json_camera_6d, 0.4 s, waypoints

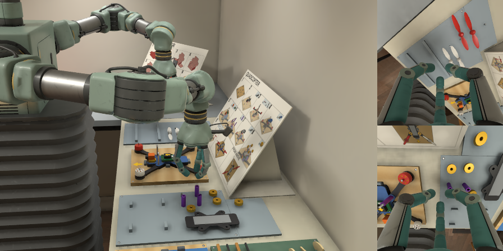R 15 126 1061, -2 93 37, -37 34 -87, 23, tips 0 -20 147, 17 10 147, -17 10 147. L -94 -105 1464, -1 93 37, 100 -1 7, 25, tips 0 21 147, 18 -10 147, -18 -10 146. Base. Camera 572, 2 -93 -37
{"right": {"position": [0.015, 0.126, 1.061], "rotation": [0.929, 0.152, -0.337, -0.369, 0.339, -0.865], "gripper": 0.023, "thumb": [0.000, -0.020, 0.147], "index": [0.017, 0.010, 0.147], "middle": [-0.017, 0.010, 0.147]}, "left": {"position": [-0.094, -0.105, 1.464], "rotation": [-0.074, -0.370, 0.926, 0.997, -0.015, 0.073], "gripper": 0.025, "thumb": [0.000, 0.021, 0.147], "index": [0.018, -0.010, 0.147], "middle": [-0.018, -0.010, 0.146]}, "base": [0.000, 0.000, 0.000]}

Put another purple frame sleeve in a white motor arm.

{"right": {"position": [0.023, 0.144, 1.042], "rotation": [0.929, 0.149, -0.338, -0.369, 0.337, -0.866], "gripper": 0.023, "thumb": [0.000, -0.020, 0.147], "index": [0.016, 0.010, 0.147], "middle": [-0.017, 0.010, 0.147]}, "left": {"position": [-0.094, -0.105, 1.464], "rotation": [-0.074, -0.371, 0.926, 0.997, -0.014, 0.074], "gripper": 0.026, "thumb": [0.000, 0.021, 0.147], "index": [0.018, -0.010, 0.146], "middle": [-0.018, -0.010, 0.146]}, "base": [0.000, 0.000, 0.000]}
